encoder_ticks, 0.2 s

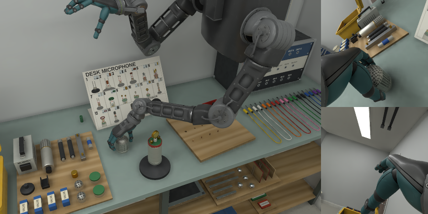R joints 36 15 -29 128 -6 -67 44, 583 -62 629, 76 30 -57, 61 -7 79, 96, tips 15 -12 123, 21 106 124, 4 106 125, -13 107 122. L joints 18 -1 -52 70 -18 -59 60, 495 -47 46, 0 0 -100, -100 0 0, 74, tips 15 -2 124, 21 -92 126, 4 -92 125, -12 -92 122. Torso joints 601. Base. Camera 734 885 1009, -33 -71 -62, -91 41 2
2458,2218,1717,3499,1981,1284,2549,96,15,-12,123,21,106,124,4,106,125,-13,107,122,2251,2040,1456,2839,1840,1372,2728,74,15,-2,124,21,-92,126,4,-92,125,-12,-92,122,601,0,0,2048

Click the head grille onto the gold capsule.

2458,2218,1717,3499,1981,1285,2549,96,15,-12,123,21,106,124,4,106,125,-13,107,122,2254,2031,1455,2795,1828,1406,2745,74,15,-2,124,21,-92,125,4,-92,125,-12,-92,122,601,0,0,2048
